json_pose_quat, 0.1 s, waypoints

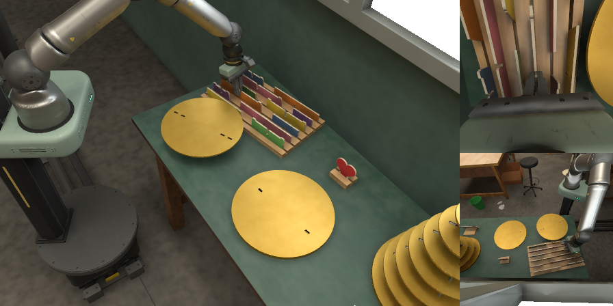R 633 219 49, 13 -13 -98, -73 -69 -1, 4. Base. Camera 563 -940 1054, 2 65 -76, 100 -3 0
{"arm": {"position": [0.633, 0.219, 0.049], "rotation": [0.033, 0.915, -0.394, 0.084], "gripper": 0.004}, "base": [0.000, 0.000, 0.000]}

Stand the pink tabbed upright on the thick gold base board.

{"arm": {"position": [0.634, 0.219, 0.049], "rotation": [0.031, 0.918, -0.387, 0.083], "gripper": 0.000}}
